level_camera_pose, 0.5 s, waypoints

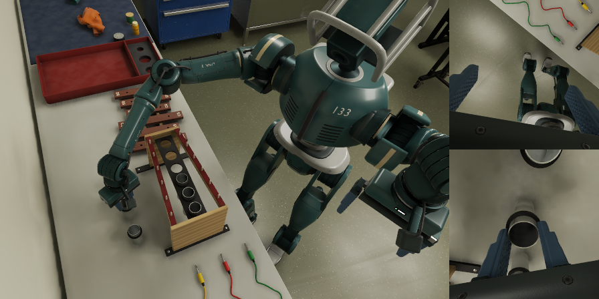R -231 930 452, 0 100 0, -64 0 -77, 34. L 321 506 218, 0 100 0, -76 0 65, 110. Base. Camera 1029, 8 80 59, 100 -10 0
R442732363500600500436500423034 L580627305500600500424500565110 B500500500

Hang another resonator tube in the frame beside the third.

R448689366500600501436501423026
